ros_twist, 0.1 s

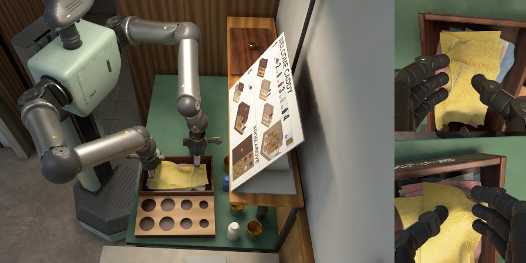R 405 -103 878, -12 24 -96, -42 87 27, 27, tips 0 -23 145, 23 21 147, 0 21 147, -23 21 147. L 564 -20 927, -1 -1 -100, 45 -89 0, 26, tips 0 22 145, 23 -21 147, 0 -21 147, -23 -21 146. Base. Camera 908 -696 2065, -28 55 -78, 89 45 0

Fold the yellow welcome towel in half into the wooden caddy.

right_twist: {linear: {x: 0.002, y: 0.001, z: -0.042}, angular: {x: 0.04, y: 0.00, z: 0.00}}
right_gripper: {position: 0.028}
right_thumb: {thumb_x: 0.000, thumb_y: 0.000, thumb_z: 0.000}
right_index: {index_x: 0.000, index_y: 0.000, index_z: 0.000}
right_middle: {middle_x: 0.000, middle_y: 0.000, middle_z: 0.000}
right_ring: {ring_x: 0.000, ring_y: 0.000, ring_z: 0.000}
left_twist: {linear: {x: 0.000, y: 0.000, z: 0.000}, angular: {x: 0.00, y: 0.00, z: 0.00}}
left_gripper: {position: 0.026}
left_thumb: {thumb_x: 0.000, thumb_y: 0.000, thumb_z: 0.000}
left_index: {index_x: 0.000, index_y: 0.000, index_z: 0.000}
left_middle: {middle_x: 0.000, middle_y: 0.000, middle_z: 0.000}
left_ring: {ring_x: 0.000, ring_y: 0.000, ring_z: 0.000}
cmd_vel: {linear: {x: 0.000, y: 0.000}, angular: {z: 0.00}}
